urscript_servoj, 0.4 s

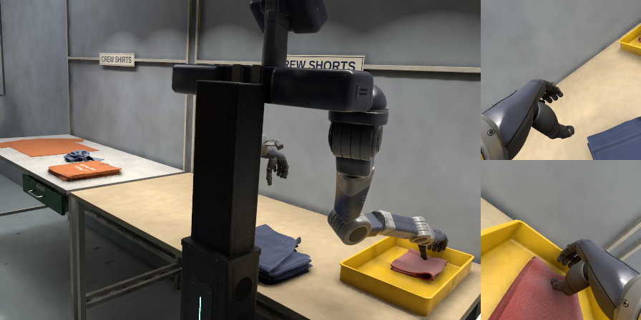R joints -18 33 45 49 25 -18 -54, 697 -222 41, 44 0 -90, 90 0 44, 37, tips 15 21 124, 21 73 125, 4 73 125, -13 74 122, -28 76 110. L joints 12 8 9 128 14 -91 -15, 431 268 242, 17 -1 -98, -98 0 -17, 68, tips 15 -5 125, 21 -88 125, 4 -88 125, -13 -88 121, -28 -88 109. Torso joints 696. Base. Camera -761 -642 612, 72 67 -20, 69 -72 6
servoj([-0.3138, 0.5790, 0.7885, 0.8524, 0.4343, -0.3197, -0.9450]) # right
rq_move(156) # right
set_thumb([0.015, 0.021, 0.124]) # right
set_index([0.021, 0.073, 0.125]) # right
set_middle([0.004, 0.073, 0.125]) # right
set_ring([-0.013, 0.074, 0.122]) # right
set_little([-0.028, 0.076, 0.110]) # right
servoj([0.2018, 0.1389, 0.1566, 2.2412, 0.2489, -1.5937, -0.2580]) # left
rq_move(75) # left
set_thumb([0.015, -0.005, 0.125]) # left
set_index([0.021, -0.088, 0.125]) # left
set_middle([0.004, -0.088, 0.125]) # left
set_ring([-0.013, -0.088, 0.121]) # left
set_little([-0.028, -0.088, 0.109]) # left
set_torso([0.696])
set_base([0.000, 0.000, 0.0000])

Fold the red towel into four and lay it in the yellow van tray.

servoj([-0.4500, 0.5866, 0.9369, 1.0592, 0.2050, -0.4796, -0.7749]) # right
rq_move(0) # right
set_thumb([0.016, -0.030, 0.114]) # right
set_index([0.021, 0.106, 0.124]) # right
set_middle([0.004, 0.106, 0.126]) # right
set_ring([-0.013, 0.107, 0.121]) # right
set_little([-0.028, 0.104, 0.102]) # right
servoj([0.2023, 0.1375, 0.1571, 2.2422, 0.2499, -1.5932, -0.2586]) # left
rq_move(76) # left
set_little([-0.027, -0.088, 0.109]) # left
set_base([0.000, 0.000, -0.0001])
